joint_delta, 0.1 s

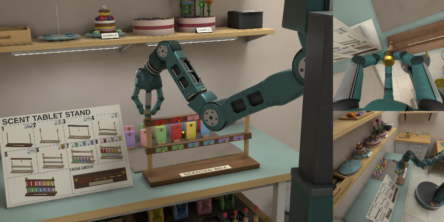R joints -45 53 88 7 -94 169, 493 419 259, 12 7 -99, -52 -84 -12, 25, tips 0 -21 152, 18 11 152, -18 11 152. Torso joints 623. Base. Camera -907 456 667, 96 -7 -28, -8 -100 -3

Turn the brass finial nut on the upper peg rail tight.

R525508482612482396499t500499500i501500500m499500500 B500500500
